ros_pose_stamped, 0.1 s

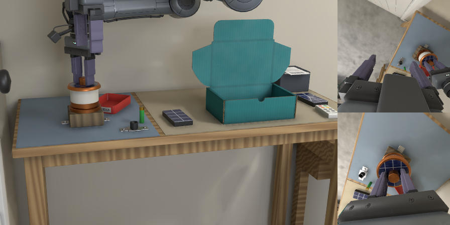R 526 -218 127, 0 0 -100, 45 -89 0, 37. L 576 -11 265, 0 0 -100, 0 -100 0, 94. Base. Camera 928 1044 453, -45 -84 -31, -88 47 1
right_pose: {position: {x: 0.5260, y: -0.2179, z: 0.1272}, orientation: {x: -0.973, y: -0.230, z: 0.001, w: 0.001}}
right_gripper: {position: 0.0366}
left_pose: {position: {x: 0.5762, y: -0.0108, z: 0.2648}, orientation: {x: 1.000, y: 0.000, z: 0.000, w: 0.000}}
left_gripper: {position: 0.0940}
base: {forward: 0.0000, left: 0.0000, turn_left: 0.000}

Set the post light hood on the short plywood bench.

right_pose: {position: {x: 0.5259, y: -0.2181, z: 0.1273}, orientation: {x: -1.000, y: -0.005, z: 0.001, w: 0.002}}
base: {forward: 0.0000, left: 0.0001, turn_left: 0.000}
